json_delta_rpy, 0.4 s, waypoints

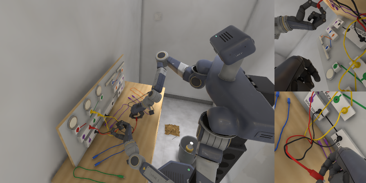R 448 -94 95, 2 -11 -99, 97 25 0, 1, tips 17 35 106, 18 57 108, 6 44 64, -10 41 57, -22 41 52. L 534 113 232, 95 -24 19, 24 97 0, 11, tips 17 -28 106, 18 -65 108, 6 -44 74, -10 -40 66, -21 -39 60. Base. Camera 302 626 878, 16 -79 -59, -98 -21 2

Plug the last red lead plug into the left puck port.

{"right": {"position": {"x": 25.8, "y": 41.8, "z": 44.3}, "rotation": {"roll": 1.5, "pitch": 0.8, "yaw": 26.1}, "grip": 0.00, "thumb": {"thumb_x": 1.1, "thumb_y": 9.1, "thumb_z": -4.3}, "index": {"index_x": 2.0, "index_y": -9.0, "index_z": -5.1}, "middle": {"middle_x": 0.0, "middle_y": 0.8, "middle_z": -0.8}, "ring": {"ring_x": -1.0, "ring_y": 1.0, "ring_z": -1.0}, "little": {"little_x": 0.2, "little_y": 0.4, "little_z": -0.3}}, "left": {"position": {"x": -10.7, "y": -21.1, "z": -3.4}, "rotation": {"roll": 0.0, "pitch": 0.1, "yaw": -1.3}, "grip": 0.12, "thumb": {"thumb_x": 0.1, "thumb_y": 0.6, "thumb_z": -0.1}, "index": {"index_x": -0.2, "index_y": 0.3, "index_z": -0.1}, "middle": {"middle_x": -0.5, "middle_y": 0.0, "middle_z": -0.1}, "ring": {"ring_x": 0.0, "ring_y": 0.0, "ring_z": -0.5}, "little": {"little_x": 0.3, "little_y": -0.4, "little_z": -0.2}}, "base": {"forward": 0.1, "left": 0.0, "turn_left": 0.0}}
